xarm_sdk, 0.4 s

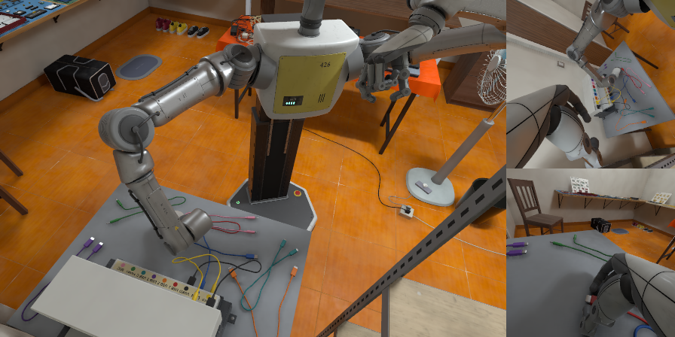R 371 -538 4, 12 -42 -90, -97 -23 -3, 14, tips 16 29 122, 18 71 124, 7 47 80, -11 44 71. L 441 31 567, 51 0 -86, 13 99 8, 17, tips 16 -27 122, 17 -74 123, 7 -47 80, -11 -44 71. Base. Camera 879 -369 923, -63 17 -76, 21 98 4
right.set_servo_cartesian([371.3, -538.4, 4.2, -178.2, -25.8, -77.6])
right.set_gripper_position(112)
right.move_thumb(16.2, 29.4, 122.4)
right.move_index(18.1, 71.1, 123.5)
right.move_middle(6.7, 47.3, 80.5)
right.move_ring(-10.8, 43.6, 71.2)
left.set_servo_cartesian([441.2, 30.8, 567.2, 174.7, 30.0, 170.0])
left.set_gripper_position(137)
left.move_thumb(15.9, -27.4, 121.9)
left.move_index(17.4, -73.8, 123.3)
left.move_middle(7.1, -46.8, 80.1)
left.move_ring(-10.5, -43.5, 71.1)
base.move(0.0, 0.0, 0.0)

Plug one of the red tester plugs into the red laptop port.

right.set_servo_cartesian([364.7, -517.8, 1.2, -178.3, -25.7, -76.0])
right.set_gripper_position(117)
right.move_thumb(16.3, 29.9, 122.5)
right.move_index(16.1, 74.0, 125.5)
right.move_middle(6.7, 47.4, 80.7)
right.move_ring(-10.8, 43.6, 71.3)
left.set_servo_cartesian([440.9, 30.5, 567.4, 174.7, 30.0, 170.0])
left.set_gripper_position(140)
left.move_thumb(15.3, -27.1, 121.9)
left.move_index(17.4, -74.2, 123.4)
left.move_middle(7.1, -47.3, 79.8)
left.move_ring(-10.6, -43.7, 71.2)
base.move(-0.1, 0.0, 0.0)
